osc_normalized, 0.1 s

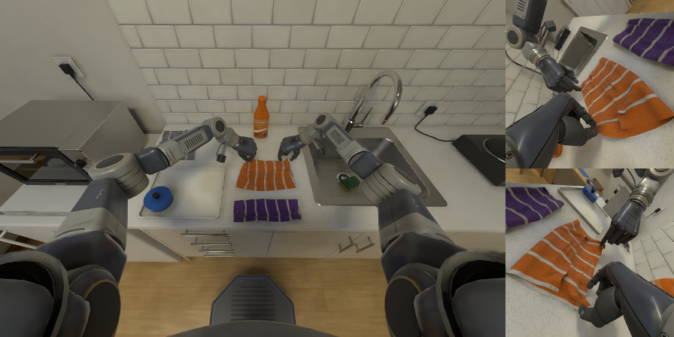R 637 -159 945, 13 1 -99, 0 100 1, 21, tips 15 22 124, 16 71 126, 6 44 74, -10 40 66, -22 39 60. L 620 21 963, 24 0 -97, 1 100 0, 0, tips 15 -40 125, 18 -55 127, 7 -45 63, -10 -43 56, -22 -42 51. Base. Head 0 52. Camera 111 -1 1540, 62 0 -79, 0 -100 0

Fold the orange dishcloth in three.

[-0.001, -0.001, -0.026, 0.000, 0.000, 0.000, 0.57, 0.000, 0.000, 0.000, 0.000, 0.000, 0.000, 0.000, 0.000, 0.000, 0.000, 0.000, 0.000, 0.000, 0.000, 0.000, 0.000, 0.000, 0.000, 0.000, 0.000, 0.000, 0.99, 0.000, 0.000, 0.000, 0.000, 0.000, 0.000, 0.000, 0.000, 0.000, 0.000, 0.000, 0.000, 0.000, 0.000, 0.000, 0.000, 0.000, 0.000, 0.000, 0.000]
